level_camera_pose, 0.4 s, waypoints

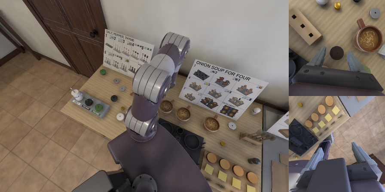R 435 517 -168, 1 100 -1, 57 -1 -82, 94. L 40 753 404, -42 91 -2, -5 0 100, 68. Base. Head 55 60. Camera 1690, 0 87 50, 100 0 0
R609629208501600499557499418094 L510688351458591498495500600068 B500500500 E500500

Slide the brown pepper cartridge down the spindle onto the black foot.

L510696351458591498495500600068 E499500
